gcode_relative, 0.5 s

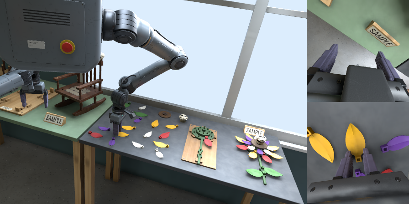R 166 -256 16, 0 0 -100, -90 44 0, 27. L 250 169 123, 0 0 -100, 0 -100 0, 94. Base. Camera -874 -181 739, 87 -21 -45, -17 -98 13

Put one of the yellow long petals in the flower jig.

T1 G91 G1 X-0.3 Y-0.1 Z0.7 A0.0 B0.0 C0.0 S9.9
